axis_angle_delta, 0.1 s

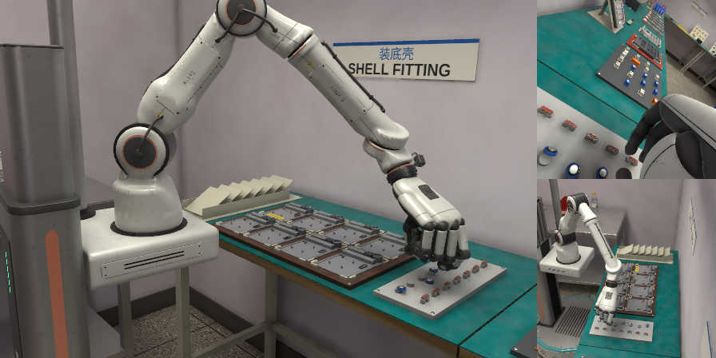R 511 -439 44, -1 1 -100, 2 -100 -1, 10, tips 24 44 154, 25 89 156, 9 62 106, -14 57 94, -30 55 85. Base. Camera -341 -998 456, 58 78 -23, 81 -59 2

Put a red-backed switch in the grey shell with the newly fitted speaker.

position: 0.3 -3.0 -1.3; rotation: -0.94 -0.32 -0.12 0.9; gripper: 1.0; thumb: 0.0 0.0 0.0; index: 0.0 0.0 0.0; middle: 0.0 0.0 0.1; ring: 0.0 0.0 0.0; little: 0.0 0.0 0.0
base: 0.0 0.0 0.0
